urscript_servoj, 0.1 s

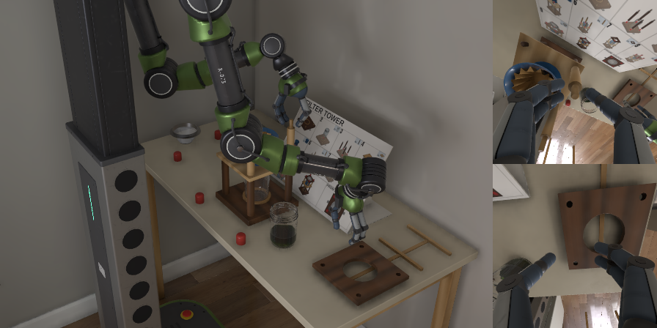R joints 37 5 74 32 -104 54, 402 -393 112, 0 0 -100, 0 -100 0, 58, tips 0 -38 145, 12 37 146, -12 37 146. L joints -34 6 107 21 -79 149, 447 -73 313, 0 1 -100, 38 -92 -1, 31, tips 0 25 145, 12 -23 147, -12 -24 147. Torso joints 824. Base. Camera -596 -1386 1170, 48 71 -52, 83 -56 0
servoj([0.6480, 0.0927, 1.2936, 0.5604, -1.8148, 0.9403]) # right
rq_move(138) # right
set_thumb([0.000, -0.038, 0.145]) # right
set_index([0.012, 0.037, 0.146]) # right
set_middle([-0.012, 0.037, 0.146]) # right
servoj([-0.5940, 0.1108, 1.8652, 0.3660, -1.3828, 2.6011]) # left
rq_move(192) # left
set_thumb([0.000, 0.025, 0.145]) # left
set_index([0.012, -0.023, 0.147]) # left
set_middle([-0.012, -0.024, 0.147]) # left
set_torso([0.824])
set_base([0.000, 0.000, 0.0000])

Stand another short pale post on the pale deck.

rq_move(137) # right
set_middle([-0.012, 0.037, 0.147]) # right
servoj([-0.5140, 0.1133, 1.9750, 0.3564, -1.4867, 2.6476]) # left
rq_move(189) # left
set_index([0.012, -0.024, 0.147]) # left
set_base([0.000, 0.000, 0.0001])
